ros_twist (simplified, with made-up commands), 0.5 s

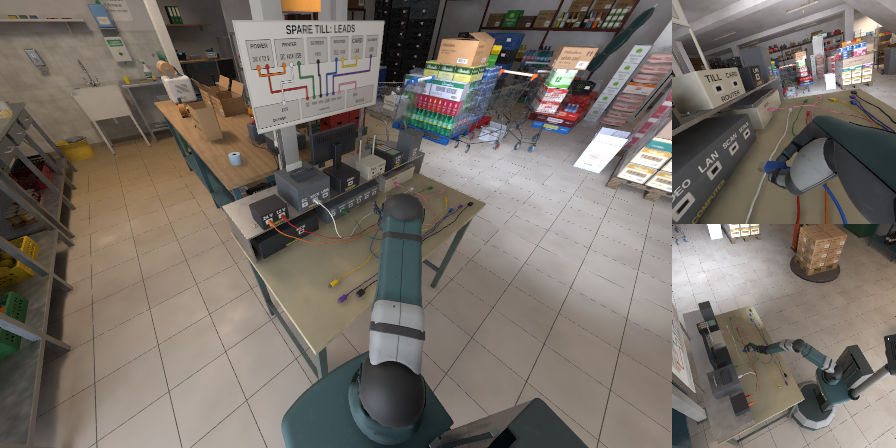R 683 -459 72, 81 4 -59, 8 -100 4, 0, tips 16 35 124, 16 58 125, 6 39 70. Base. Head -28 42. Camera 14 133 766, 66 -35 -67, -47 -88 0

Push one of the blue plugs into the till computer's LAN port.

twist: {linear: {x: 0.105, y: 0.009, z: -0.027}, angular: {x: 0.05, y: -0.02, z: 0.06}}
gripper: {position: 0.000}
thumb: {thumb_x: 0.000, thumb_y: 0.000, thumb_z: 0.000}
index: {index_x: 0.000, index_y: 0.000, index_z: 0.000}
middle: {middle_x: 0.000, middle_y: 0.000, middle_z: 0.000}
cmd_vel: {linear: {x: 0.000, y: 0.000}, angular: {z: 0.000}}
head: {pan: 0.00, tilt: 0.00}
